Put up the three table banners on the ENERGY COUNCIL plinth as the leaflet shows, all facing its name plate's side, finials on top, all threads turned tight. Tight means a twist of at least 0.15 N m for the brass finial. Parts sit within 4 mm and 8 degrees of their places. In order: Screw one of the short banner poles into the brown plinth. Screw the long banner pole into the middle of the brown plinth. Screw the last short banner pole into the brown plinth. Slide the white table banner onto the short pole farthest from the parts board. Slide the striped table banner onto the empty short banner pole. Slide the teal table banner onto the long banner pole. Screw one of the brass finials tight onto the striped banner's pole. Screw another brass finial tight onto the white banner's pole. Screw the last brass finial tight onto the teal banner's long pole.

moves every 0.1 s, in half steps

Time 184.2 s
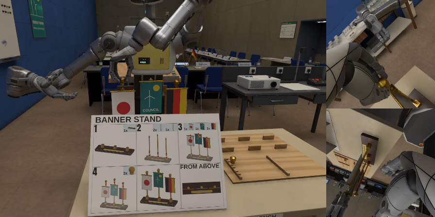C518 R390556502594467492534593516104t509490633i525612635m507613635r489613631e346566587 L456547490500600500600500494016t516468634i525435636m506435635r489441631e545452525

Lt498487496
L501506504t498486497i498510497
L500510506t498486497
L500508506t498486497
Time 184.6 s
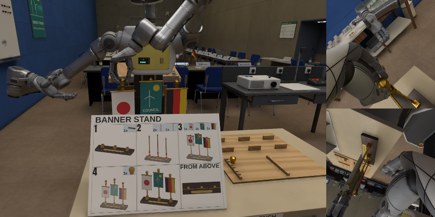C518 R390556502594467492534593516104t509490633i525612635m507613635r489613631e346566587 L456548490500600500600500494017t515469634i526436636m507435636r489441631e545453524

Lt498486496
Lt498486496i498510496
Lt498486496
Lt498486496
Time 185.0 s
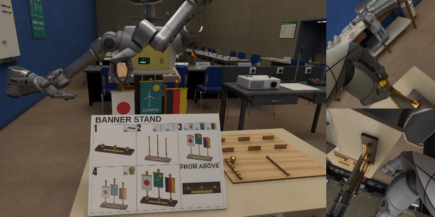C518 R390556502594467492534593516104t509490633i525612635m507613635r489613631e346566587 L456549491500600500600500494017t515469634i526436635m507435636r489441631e545453524

L503500503t498486496
L504502501t498486496
L504504501t498486496
L501506502t498486496
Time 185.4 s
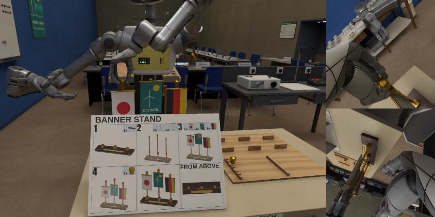C518 R390556502594467492534593516104t509490633i525612635m507613635r489613631e346566587 L456550490500600500600500494017t515469634i526436635m507435636r489441631e545454524

L501506502t498486496
L501504502t498486496
L503504503t498486496
Lt499486496
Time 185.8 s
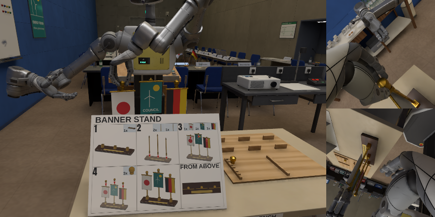C518 R390556502594467492534593516104t509490633i525612635m507613635r489613631e346566587 L456551490500600500600500494017t515469634i526436635m507435636r489441631e545455523

Lt499485495
L501500502t499483495i497511496m499504498
L501494502t499481494i497513495m499505498
L501490502t499480494
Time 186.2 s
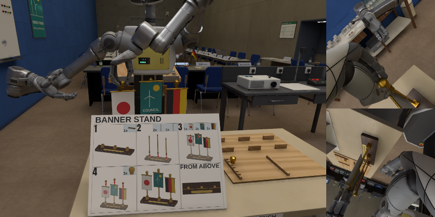C518 R390556502594467492534593516104t509490633i525612635m507613635r489613631e346566587 L456551490500600500600500494017t515468634i525436635m506435635r489441631e545455523

L501484502t499483495i498512496m500504499
L499482502t499486496i498511496m500503499
Lt499483495i498512496
Lt498487496i499510496
